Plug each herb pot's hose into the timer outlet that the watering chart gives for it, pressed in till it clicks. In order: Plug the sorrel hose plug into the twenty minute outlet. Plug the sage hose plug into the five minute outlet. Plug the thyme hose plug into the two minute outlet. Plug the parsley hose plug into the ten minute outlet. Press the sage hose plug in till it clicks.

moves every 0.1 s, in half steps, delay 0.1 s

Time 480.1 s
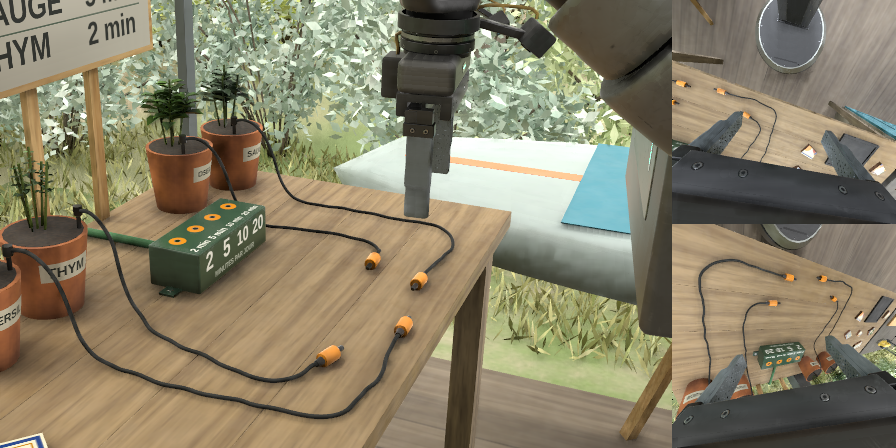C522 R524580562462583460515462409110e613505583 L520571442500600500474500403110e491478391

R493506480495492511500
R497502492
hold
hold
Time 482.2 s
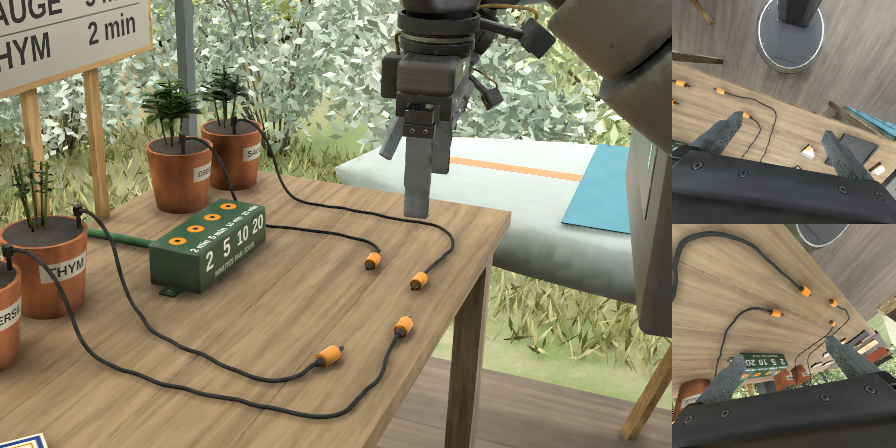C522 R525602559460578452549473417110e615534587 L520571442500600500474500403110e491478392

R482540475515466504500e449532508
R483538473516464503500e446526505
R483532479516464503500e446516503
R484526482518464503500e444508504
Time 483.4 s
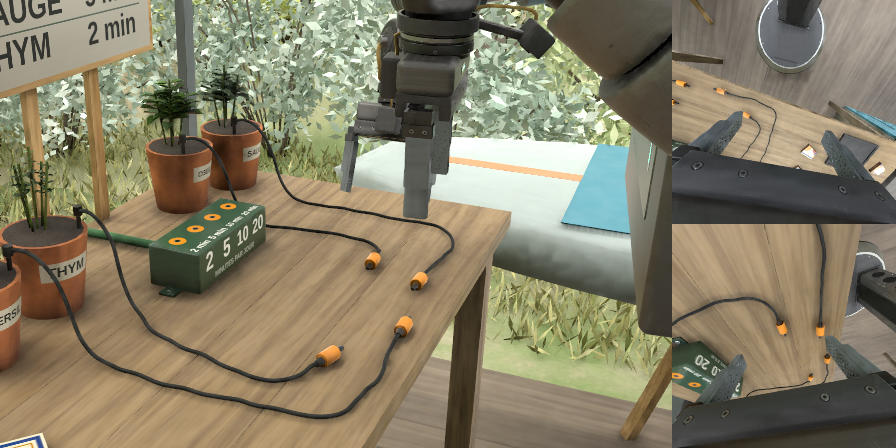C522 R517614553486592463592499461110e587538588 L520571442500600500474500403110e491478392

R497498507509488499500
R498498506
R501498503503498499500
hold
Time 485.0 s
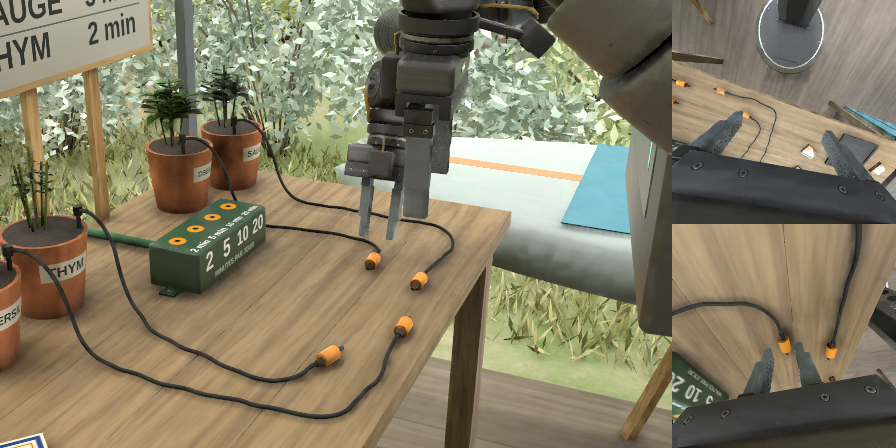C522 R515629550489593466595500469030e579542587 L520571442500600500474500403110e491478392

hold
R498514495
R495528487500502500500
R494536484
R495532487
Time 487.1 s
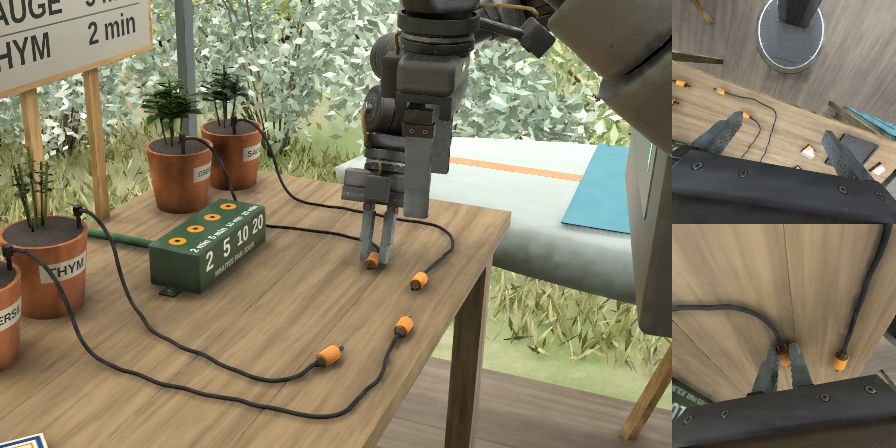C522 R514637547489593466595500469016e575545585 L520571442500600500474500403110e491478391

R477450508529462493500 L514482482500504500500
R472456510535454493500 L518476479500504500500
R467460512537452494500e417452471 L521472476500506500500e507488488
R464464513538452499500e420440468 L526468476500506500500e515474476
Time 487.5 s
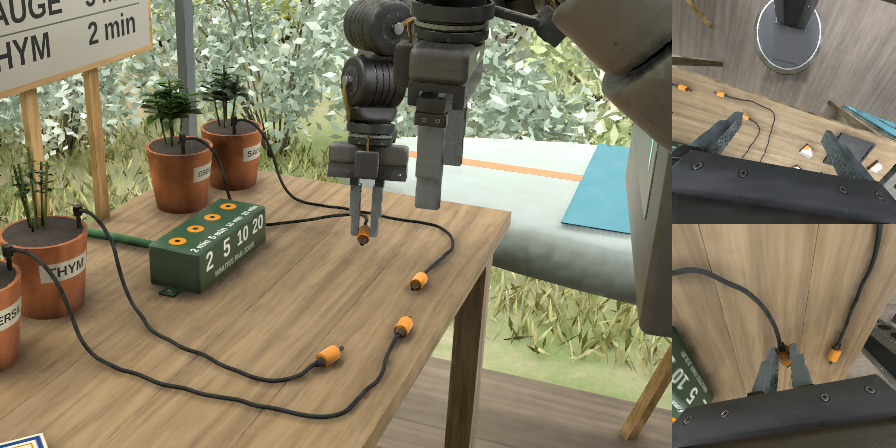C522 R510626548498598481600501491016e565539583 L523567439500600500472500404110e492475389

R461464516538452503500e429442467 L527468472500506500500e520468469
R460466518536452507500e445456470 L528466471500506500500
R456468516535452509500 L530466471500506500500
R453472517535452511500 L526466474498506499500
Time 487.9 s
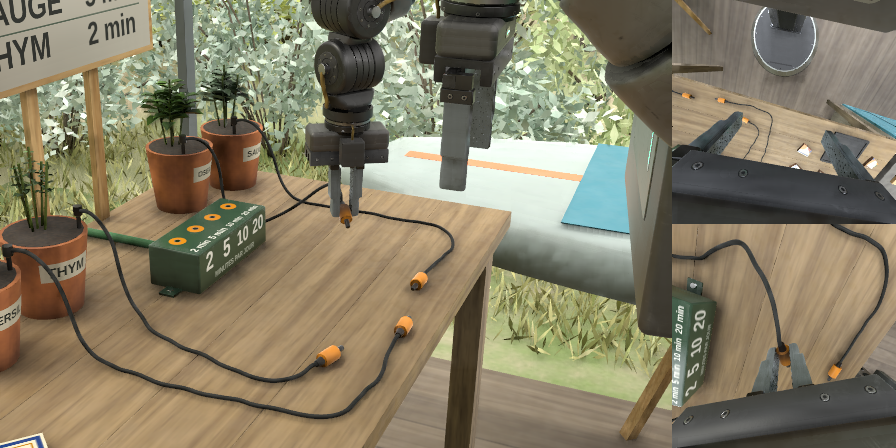C522 R502619551498600506597501524016e551529576 L528561434499600500468500405110e496470383

R451474518533450514500 L524468475499506497500
R449476517531450518500 L520474478501504498500
R449478517531452520500 L519478482500504500500
R447478516527452523500 L514484487
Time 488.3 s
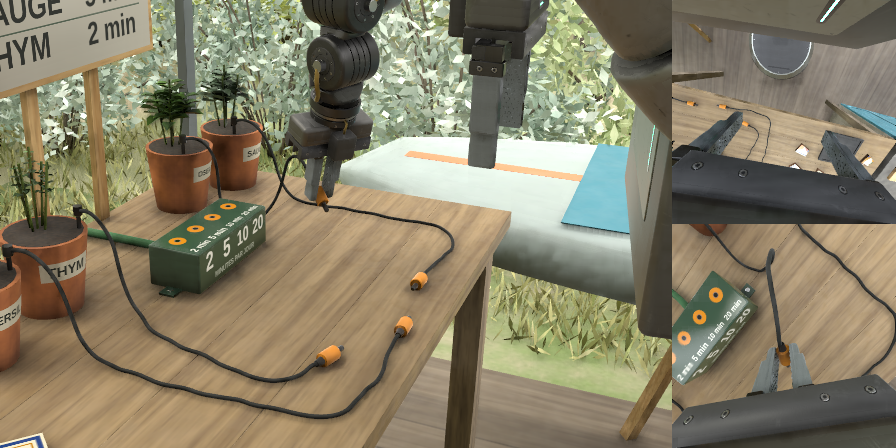C522 R492614554483595525583500555016e546525573 L533555429500600500465500407110e499466377

R446480518526452526500 L509488493
R446484518522452529500 L503494497
R446488518521452531500e554520532
R447490516519452532500
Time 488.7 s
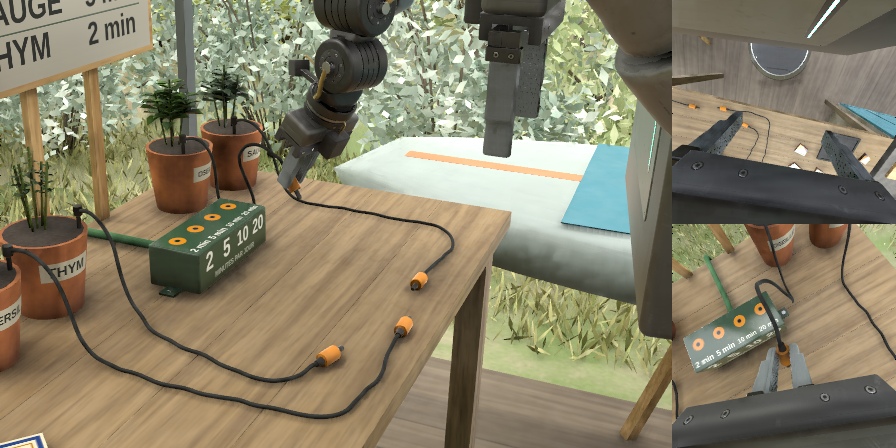C522 R482610557458585532561500580016e550526575 L535552427500600500463500407110e500464375

R447490516517454536500
R449492517514454539500
R450494520512456542500
R449496522511460546500
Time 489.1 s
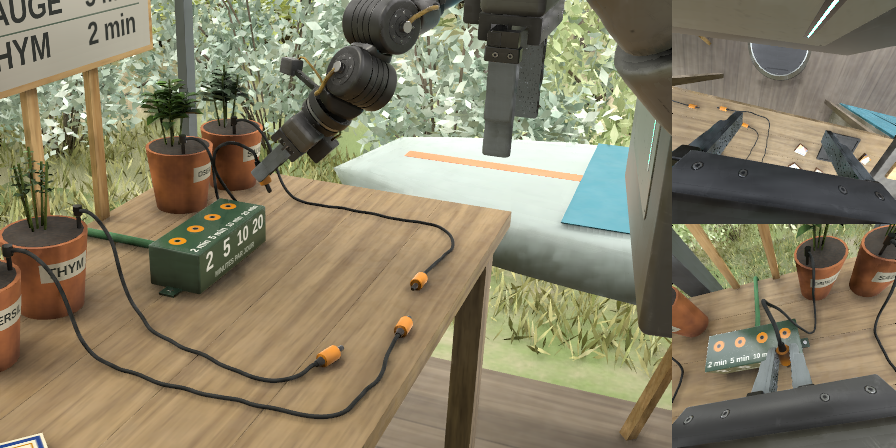C522 R471609560432570524533500594016e563533582 L535552427500600500463500407110e500464375

R455500520508466547500
R460504518505474544500
R470506515505484535500
R481506509503492523500
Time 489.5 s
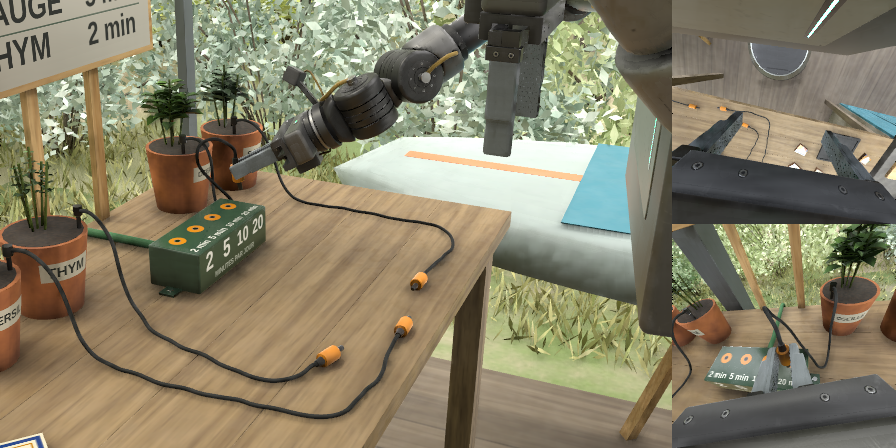C522 R462609564412546509510500599016e572544585 L535552427500600500463500407110e500464375

R490504502
R496502500e494500498
R498502499e492496499 L501500498500502500500
hold
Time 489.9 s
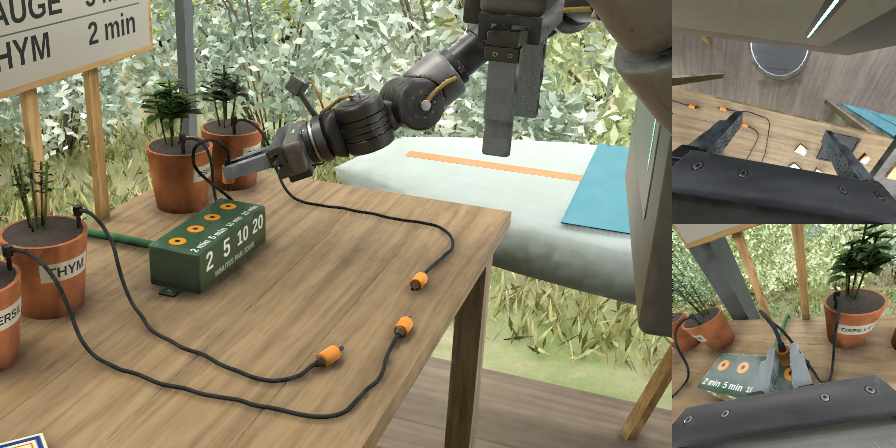C522 R459610565407537506507500600016e571548584 L535552427500600500463500407110e500464376

hold
hold
hold
R498516499
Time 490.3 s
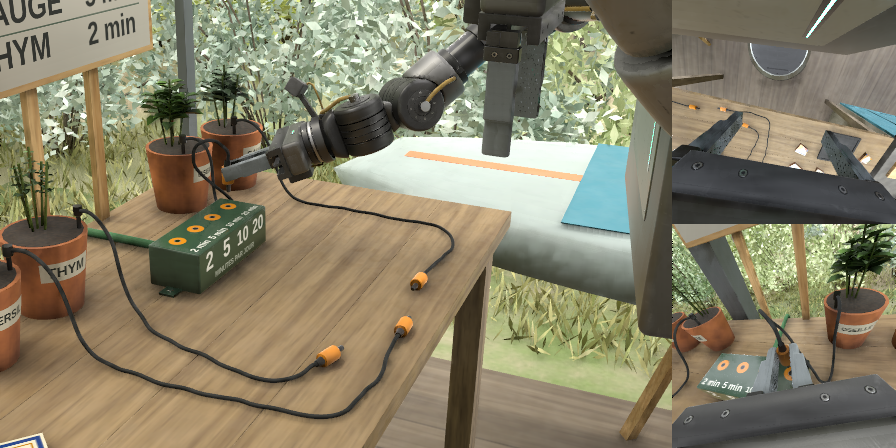C522 R459610565407537506507500600016e570548584 L535552427500600500463500407110e500464375

R496530500499500497500
R496530498
R500522500 L500500500
R500518500
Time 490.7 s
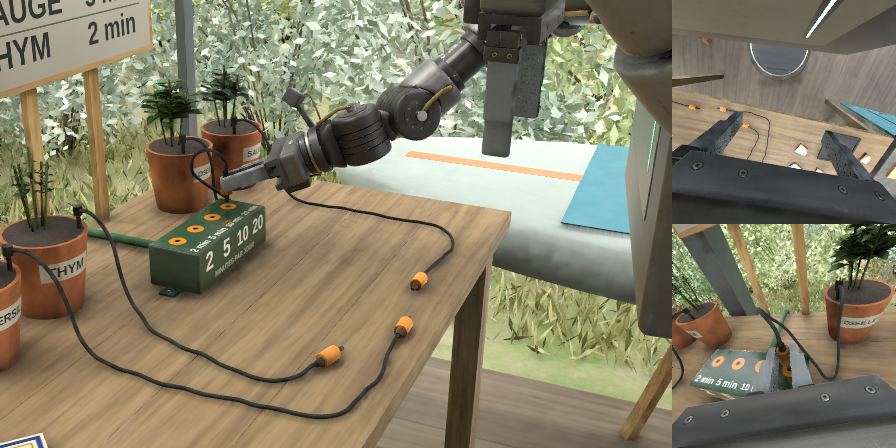C522 R458615565408538506507500600016e569550583 L535552427500600500463500407110e500464375

R500520500
R501526498
R500536500
R500544500
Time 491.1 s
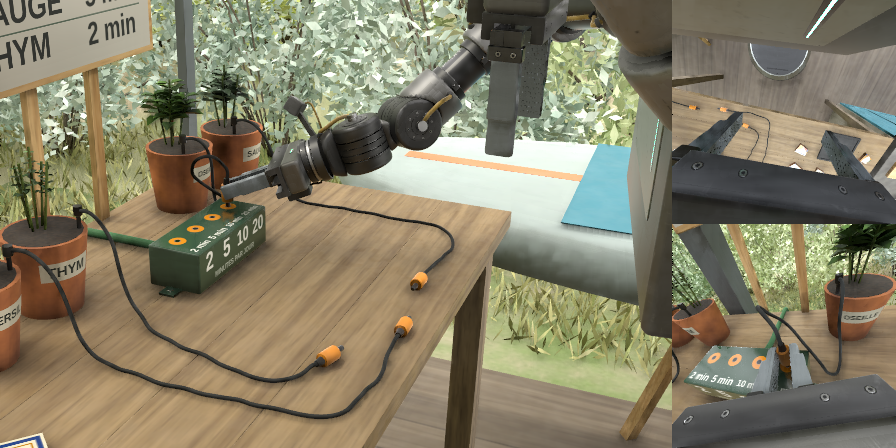C522 R458618565407537506507500600017e568552582 L536552427500600500462500407110e500464375

R500546500
R500546500
R500534500
R500524500
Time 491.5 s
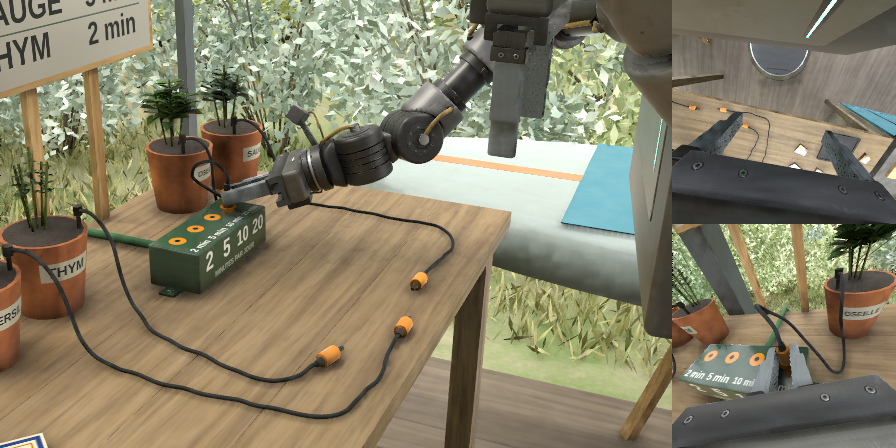C522 R458620565406534507507500600017e567555581 L536552426500600500462500407110e500464376

R500512500
R500504500
R501498498
R501496498
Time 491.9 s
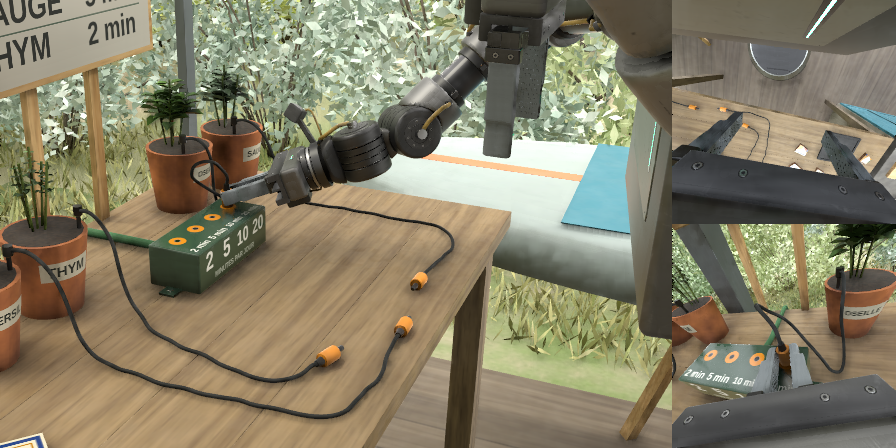C522 R458620565407537506507500600016e567554582 L535552427500600500463500407110e500464375

hold
hold
R501500498
R501504498500500500514
hold
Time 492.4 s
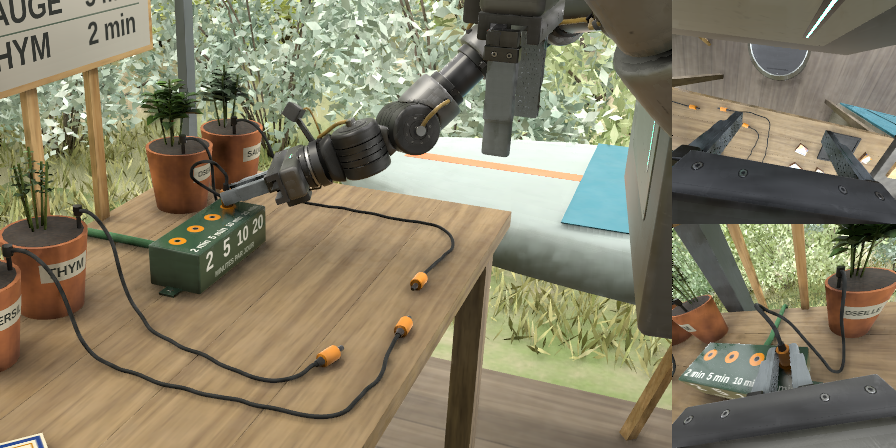C522 R458620565408538506507500600016e567553582 L535552427500600500463500407110e500464375

R500504500
hold
R504500500
R521490496499500497500
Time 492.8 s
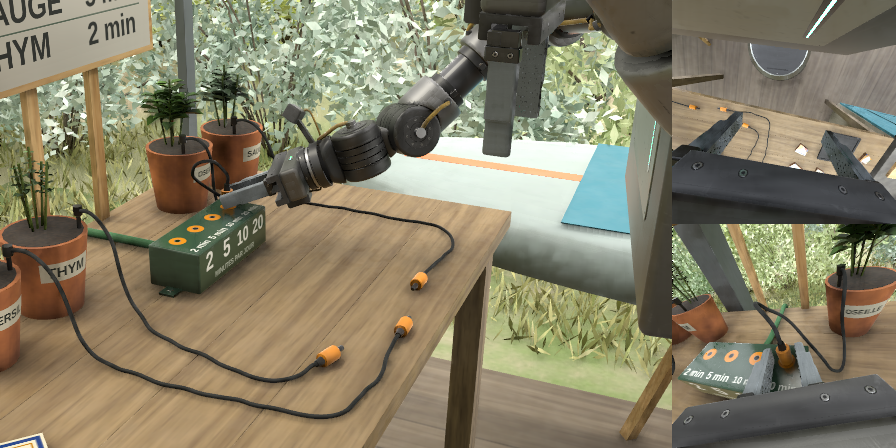C522 R458621565408538506507500600030e567554581 L535552427500600500463500407110e500464375

R540480493499500491500e530468515
R555478489498502475500
R564486482497504457500
R570492478494512449500
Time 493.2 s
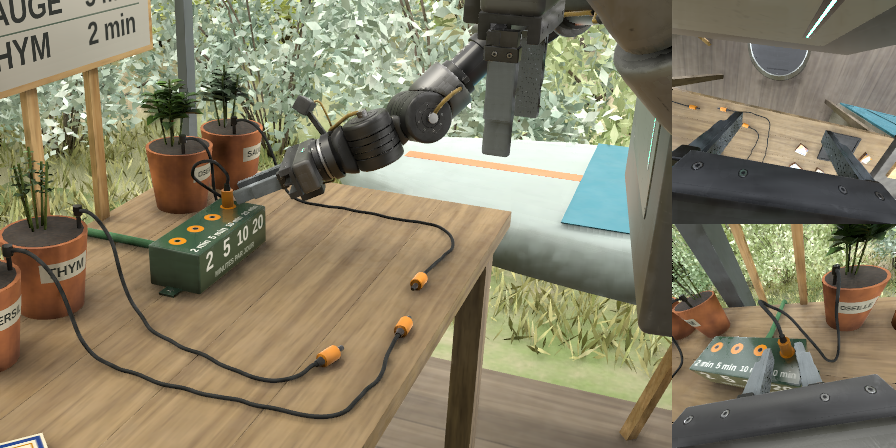C522 R465618564411544506507500600030e572548584 L535552427500600500462500407110e500464376

R574494475492518447500
R574498475490526448500
R573500477490532452500e445440485
R571502476489536456500e432448481
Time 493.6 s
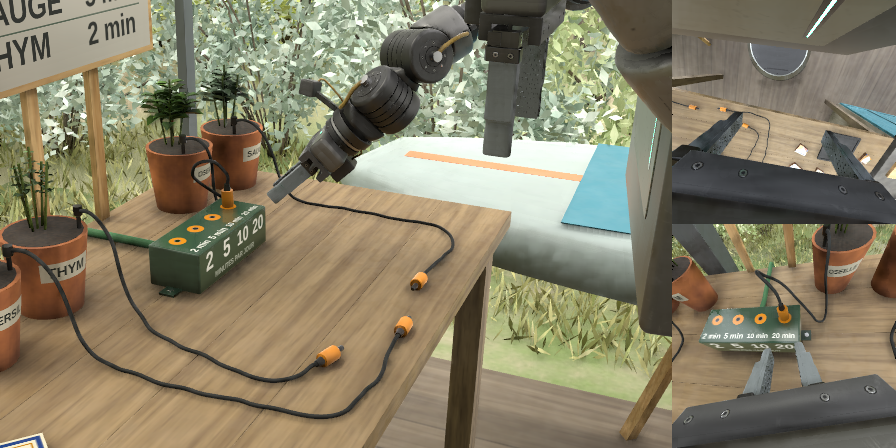C522 R479617560432572512518501598030e573537585 L535552427500600500463500407110e500464376

R569502475486540457500e430452474
R568502475485542459500e431464473
R567504476484544462500e441470475
R563506475482546466500e455476478
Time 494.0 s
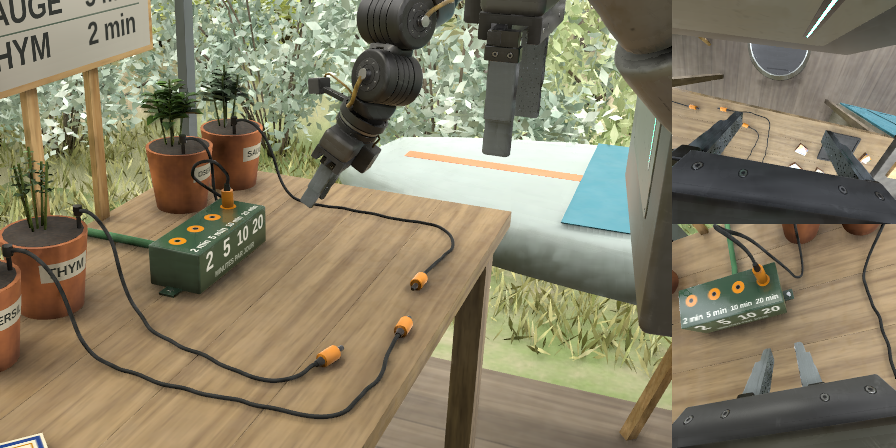C522 R493617555458589518543501590030e562528581 L535552427500600500463500407110e500464376

R559506475480546470500e468484484
R557508474478546471500e479492489
R555508474476548474500e494496498
R552510475475548478500e506500502
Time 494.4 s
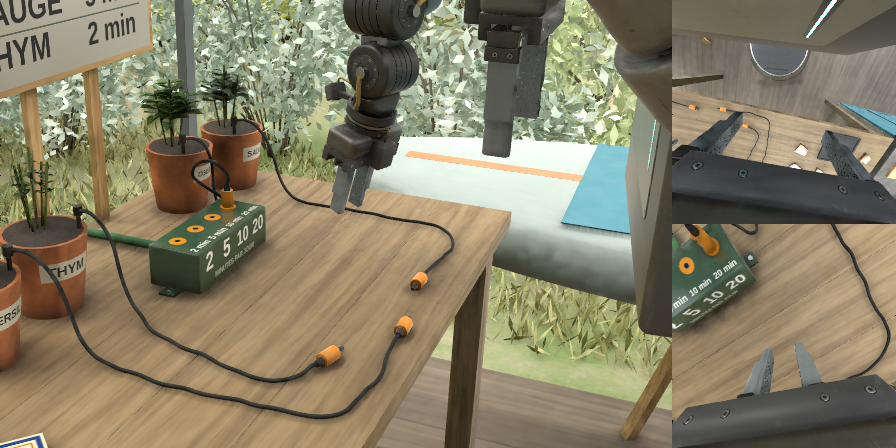C522 R505618551483597515568501573030e556524578 L535552427500600500462500407110e500464376

R548510475474548480500e516508509
R545510476474548484500e527514514
R543510477473550486500e536514518
R540510478472550488500
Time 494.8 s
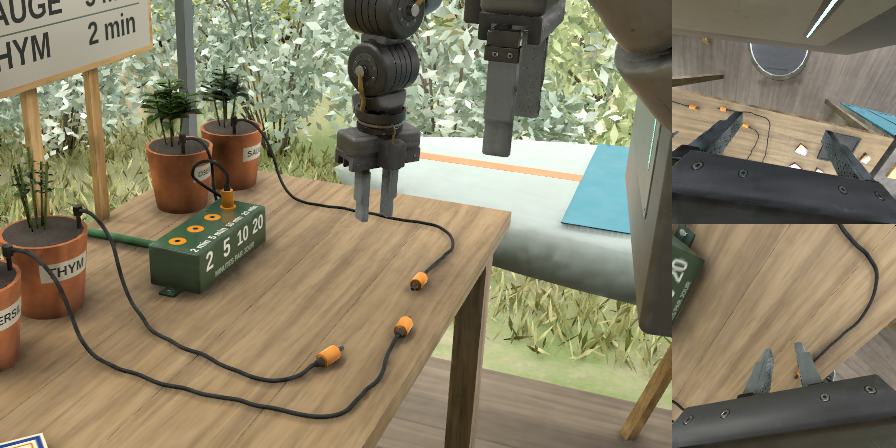C522 R515620546499600501588501547030e558526580 L535552427500600500463500407110e500464376

R537510479473550491500
R533510479474550495500
R530512480473550497500
R528512481474550500500
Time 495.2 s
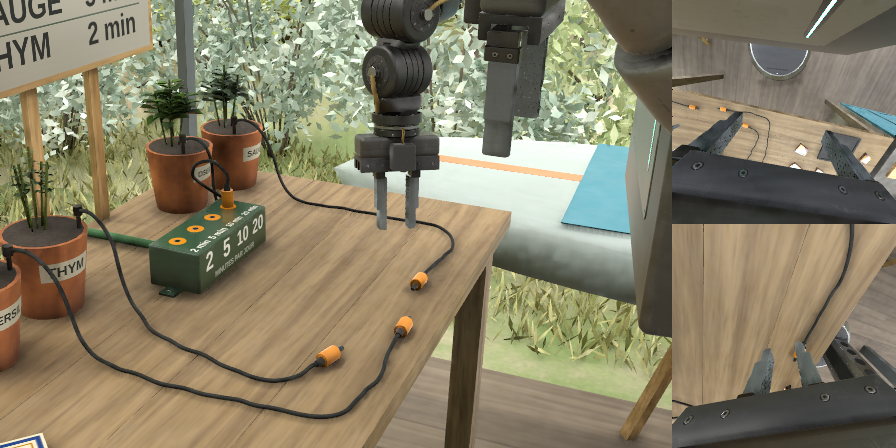C522 R522622542502598482599500513030e568530584 L535552427500600500463500407110e500464375

R528512481475550502500
R523512482476550505500
R521514481478546506500
R520522478482534505500
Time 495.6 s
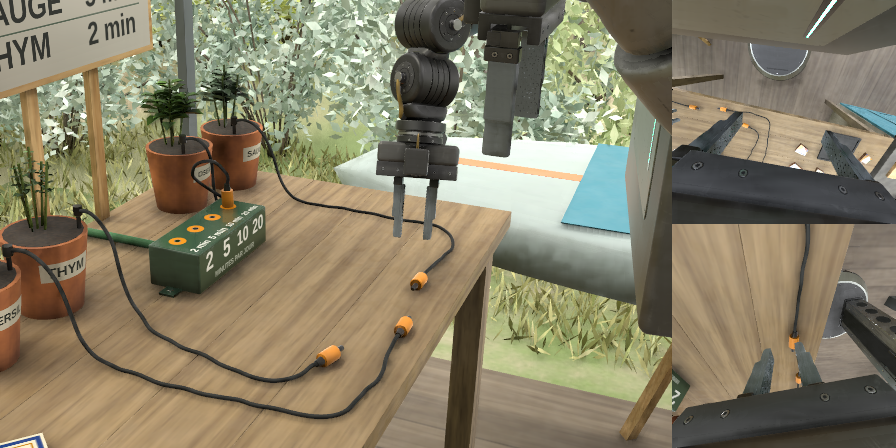C522 R527624538493594467598500479030e583535588 L535552427500600500462500407110e500464375

R518526477489520504500
R511522485
R503512493
R499504497
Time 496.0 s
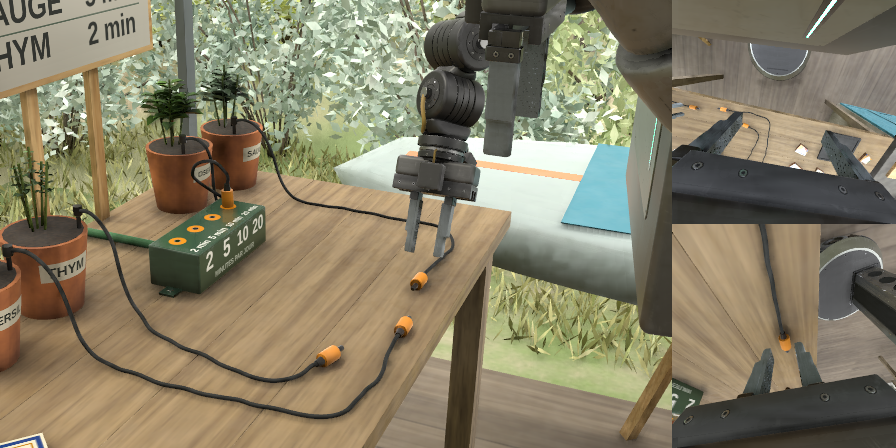C522 R531629534484591461593500463030e590538588 L535552427500600500463500407110e500464375

hold
hold
R499514493500502500500
R495528487500504500500
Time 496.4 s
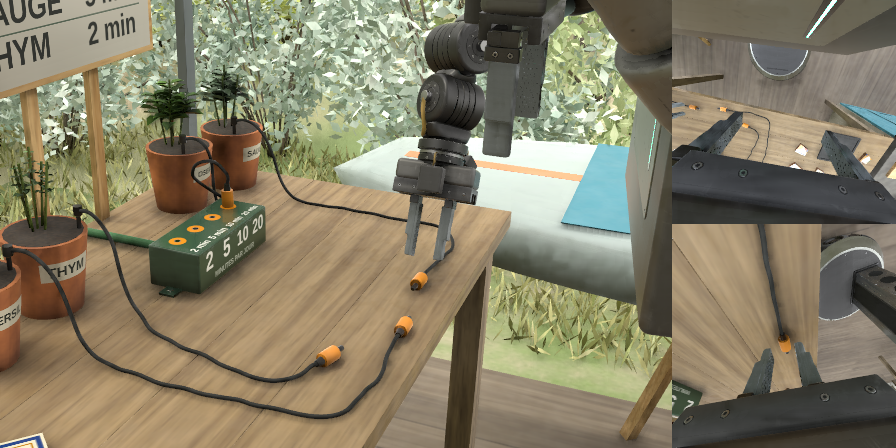C522 R531630534484591461593500463030e590539588 L535552427500600500463500407110e500464376

R494534484500504500500
R493532486
R495524491
R499516493e486502498
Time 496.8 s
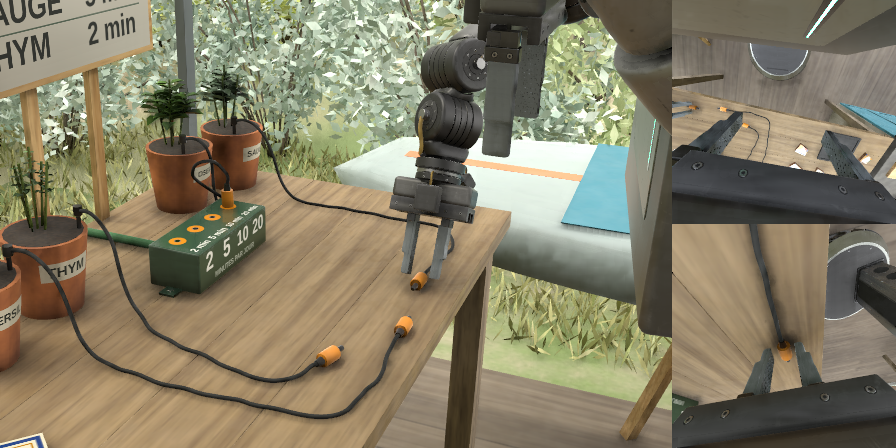C522 R530636531484591461592500461030e587541588 L535552427500600500462500407110e500464376

hold
hold
hold
R500500500500500500470
hold
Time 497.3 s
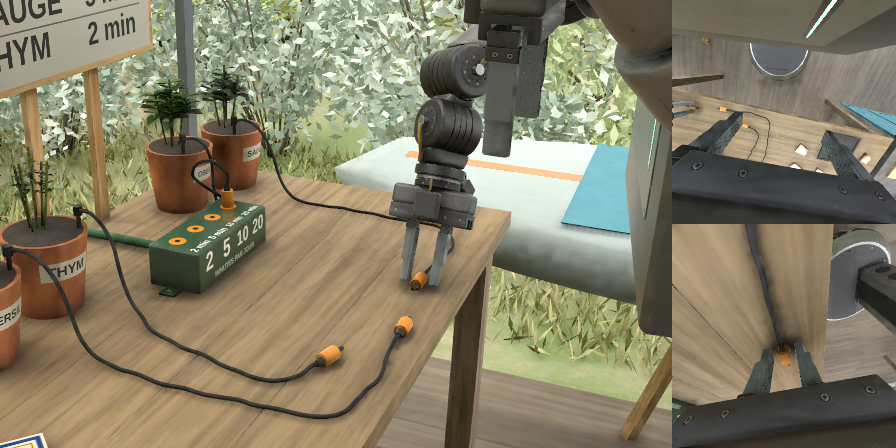C522 R530637531483591461592500461030e585542588 L535552427500600500462500407110e500464376

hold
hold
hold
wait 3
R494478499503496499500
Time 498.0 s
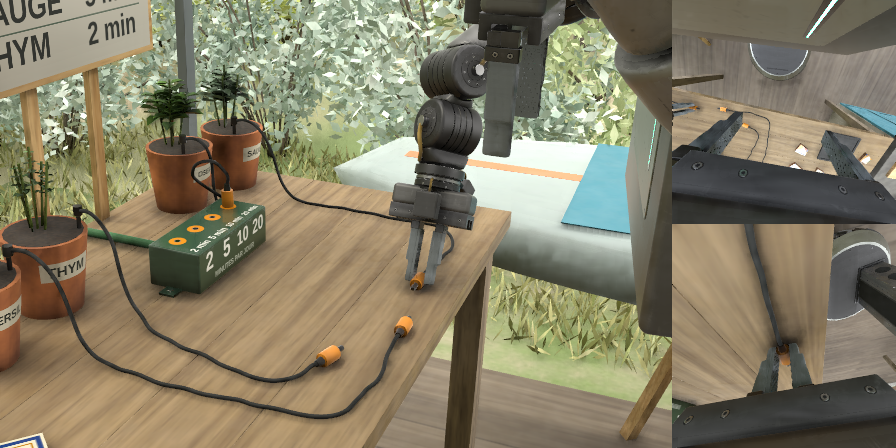C522 R530638531483591461592500461016e585542588 L535552427500600500462500407110e500464376

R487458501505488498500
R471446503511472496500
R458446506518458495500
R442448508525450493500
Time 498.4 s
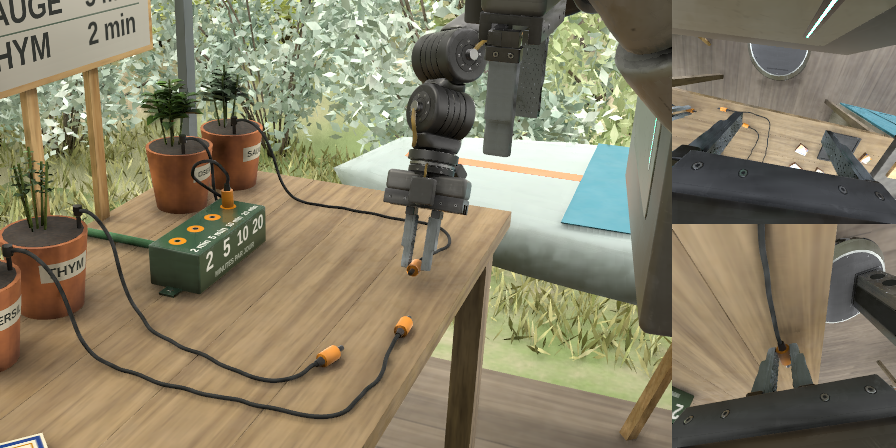C522 R527631531487592463595500469018e581539587 L535552427500600500462500407110e500464376

R431450509528450495500
R420456509532450496500e374444454
R415460511535452500500
R408462512538452503500
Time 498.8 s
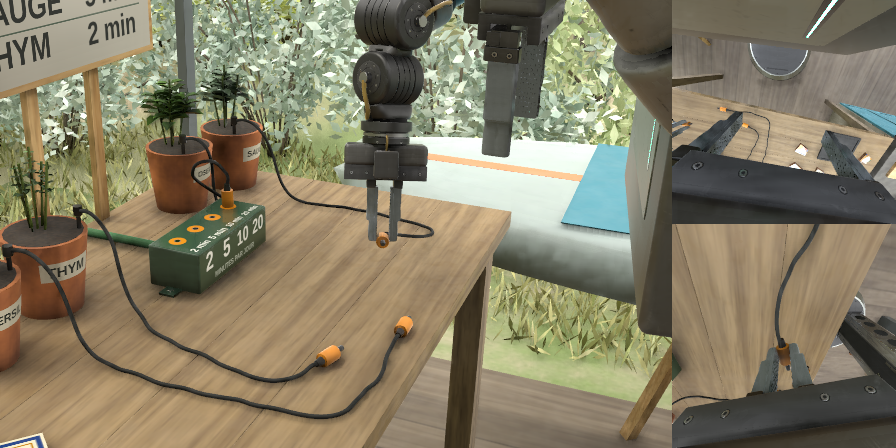C522 R514621533500597478600500502017e560530581 L535552427500600500463500407110e500464376

R405466513538456508500
R402470515539458510500
R401474516539460515500
R403478517542460518500e431470433
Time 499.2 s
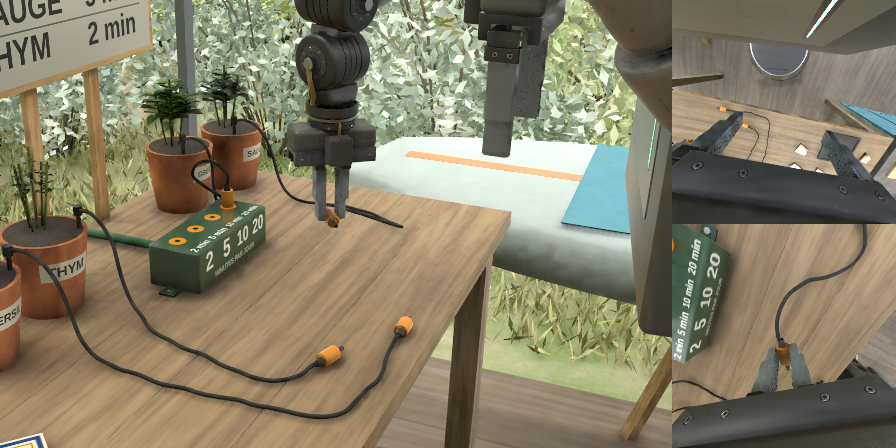C522 R496615535499600503595500532017e539521568 L535552427500600500462500407110e500464376

R404480515543462523500e440476437
R409484515544466525500e448484443
R413486515542468529500e458494451
R422492514541470531500
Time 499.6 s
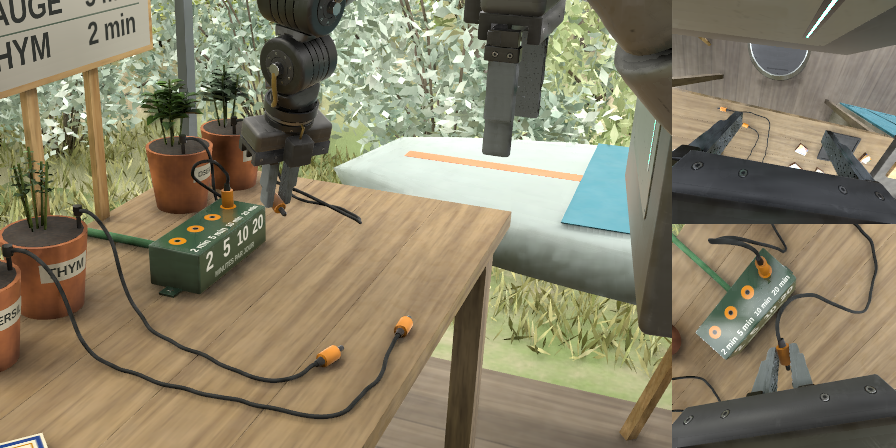C522 R477610538482594528583500555017e527516555 L535552427500600500463500407110e500464376

R428494515540472534500
R435498515541476537500
R440500513540478539500
R447502512537480540500
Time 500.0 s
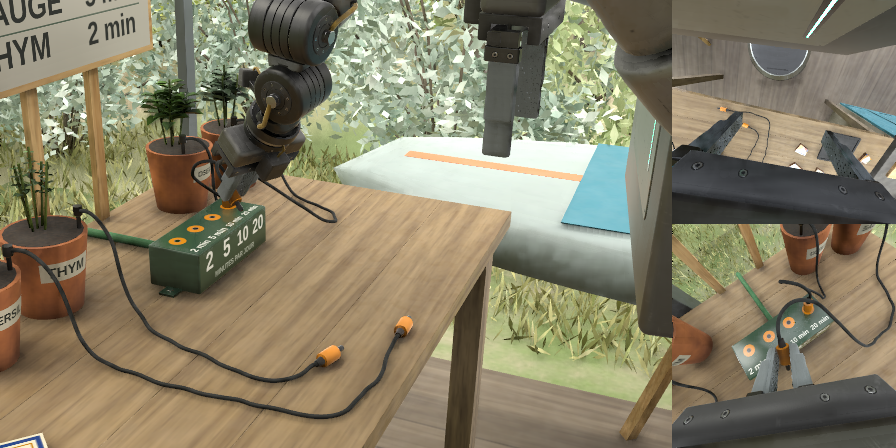C522 R462609540455577546571500570017e521518548 L535552427500600500462500407110e500464376

R456502511533482540500e487558494
R466504509526486535500e499566508
R474506510521490527500e503562514
R483506510e506536511
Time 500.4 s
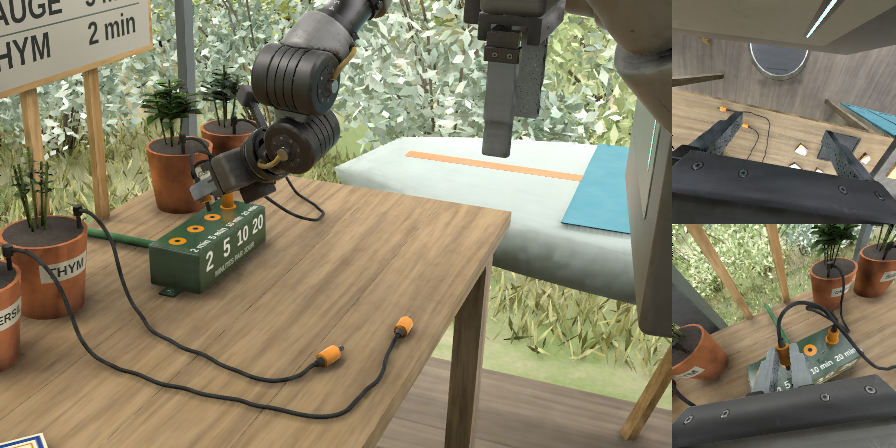C522 R452609542433551554562500578017e518528545 L535552427500600500463500407110e500464376

R489506504506498507500e506524511
Re508514512 Le502498501
R500504500
hold
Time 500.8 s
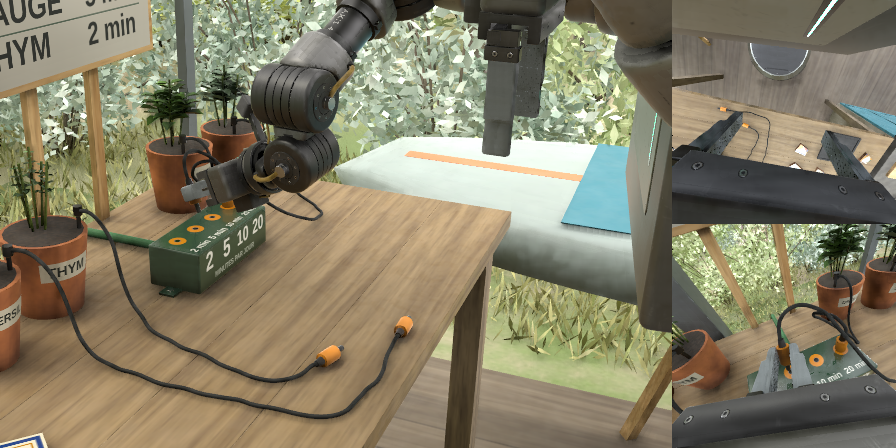C522 R450610543428543555561500580017e519534547 L535552427500600500462500407110e500463376

R499500502
hold
R500500500
hold
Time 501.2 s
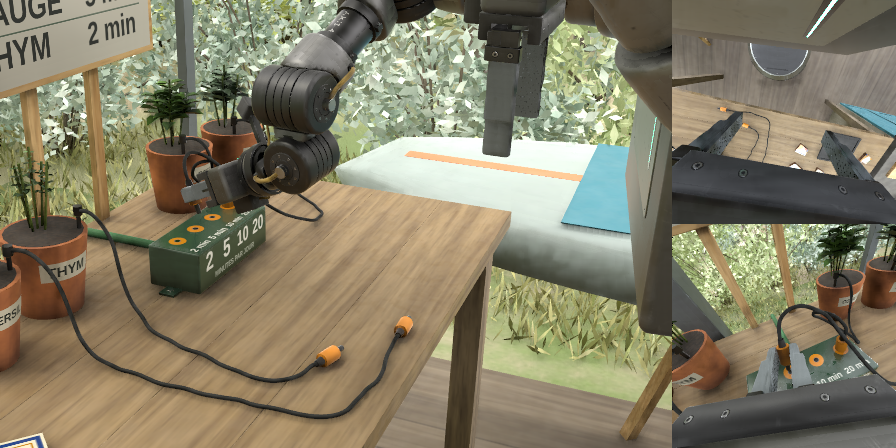C522 R450611544428543555561500580017e519535547 L535552427500600500463500407110e500464376

R500500500504500506500
R500498500513500516500
R500498500521500527500e498566490
R501498498524500530500
R502500501525500533500e510580498
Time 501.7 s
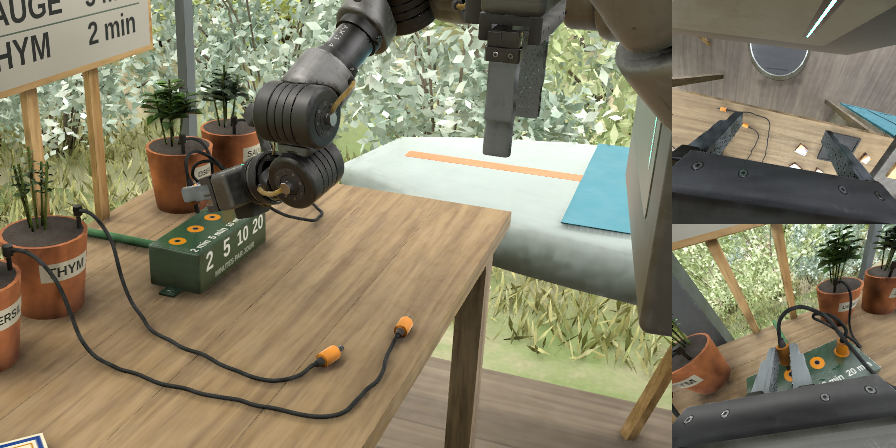C522 R450610543425532557561500580017e519541546 L535552427500600500462500407110e500464376

R502500501525500533500
R504500502521500527500
R502500496513498516500
R499498497
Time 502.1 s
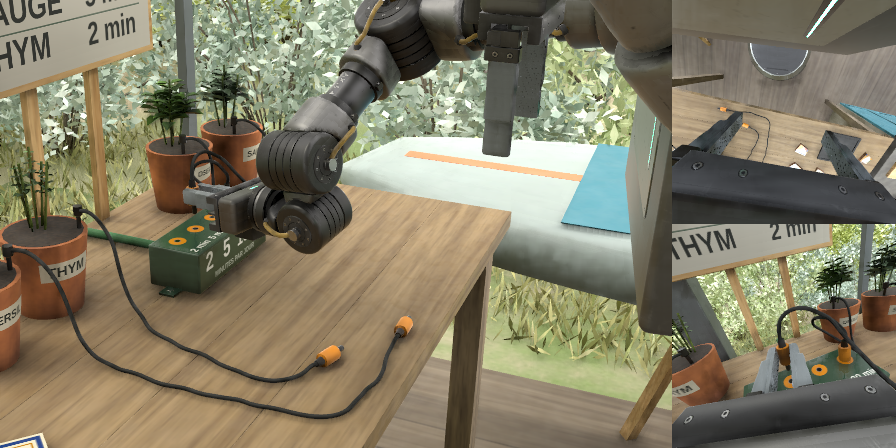C522 R450610544421507561561500579017e520554544 L535552427500600500463500407110e500464376

R498500499
hold
R499502502
hold
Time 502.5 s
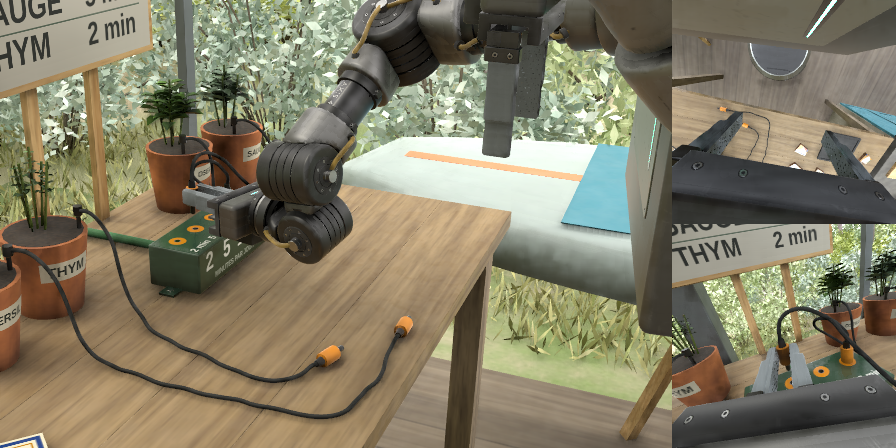C522 R450610543420504560560500580017e520555543 L535552427500600500462500407110e500464376

hold
hold
R503514499
R504526500
R505530498
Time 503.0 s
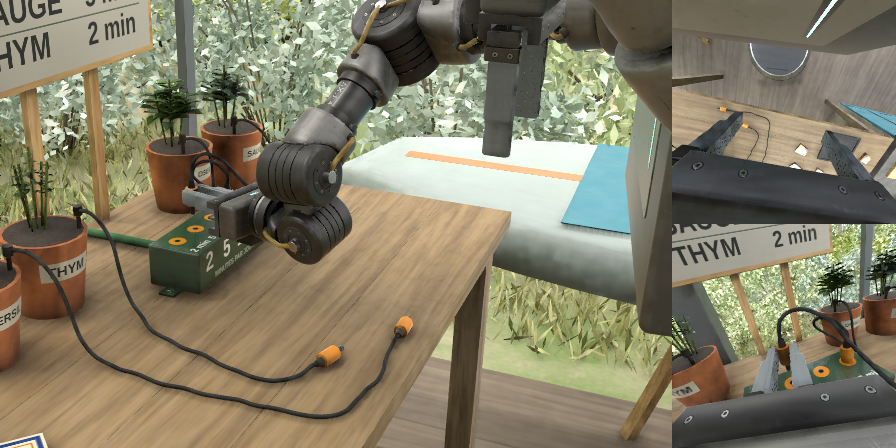C522 R450611543420504560560500580017e519555543 L535552427500600500462500407110e500464376

R501522498
R500518500
R500520500
R500526500
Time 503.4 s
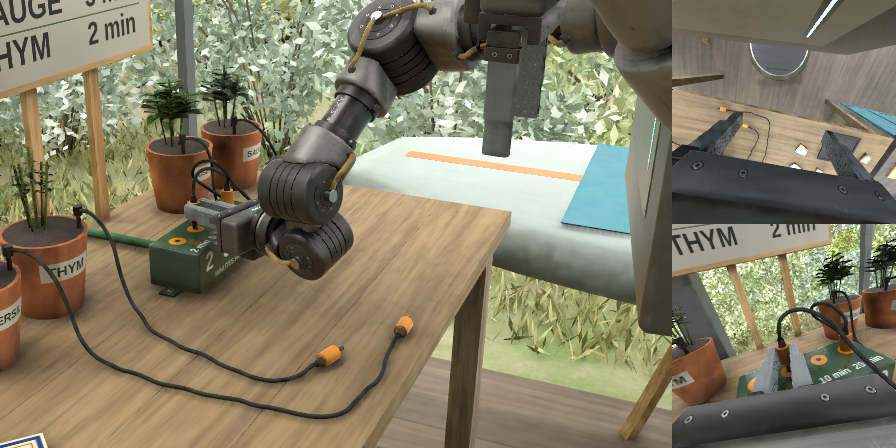C522 R450616543420504560560500580017e518557540 L535552427500600500463500407110e500464376

R499538502
R499540502
R499546502
hold
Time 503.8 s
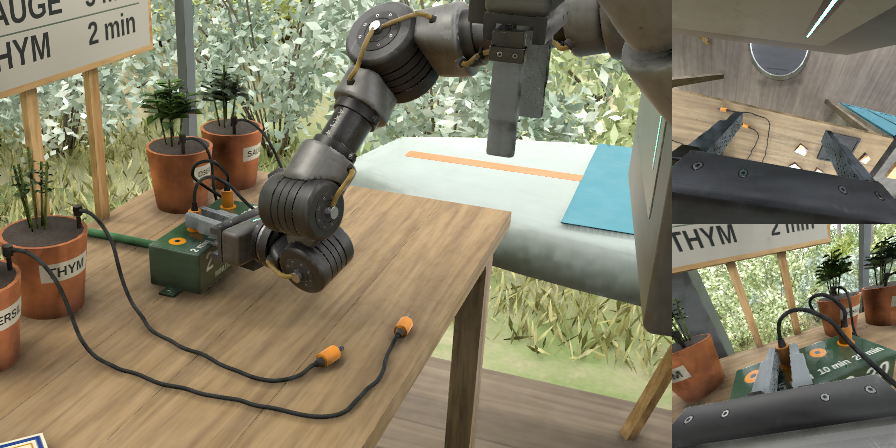C522 R450619543420501560560500580017e517559536 L536552427500600500462500407110e500464376

hold
R500518500
R502504501
R500496500
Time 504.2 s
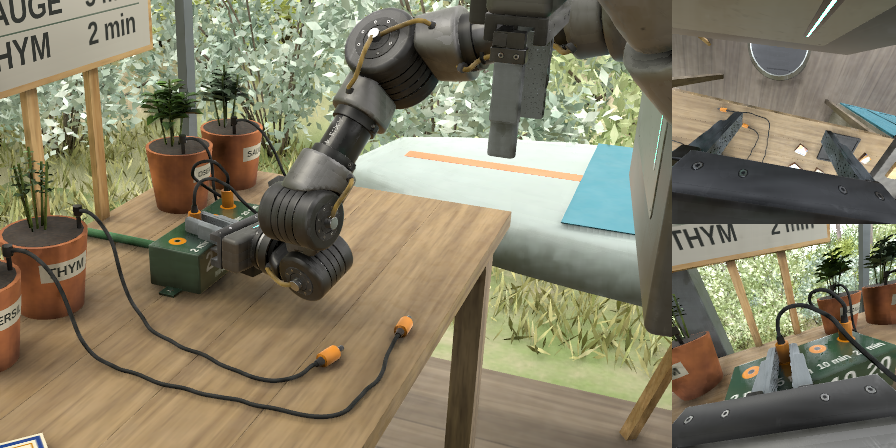C522 R450621543420500560560500580017e517560535 L536552426500600500462500407110e500464376

R500490500
R500488500
hold
hold
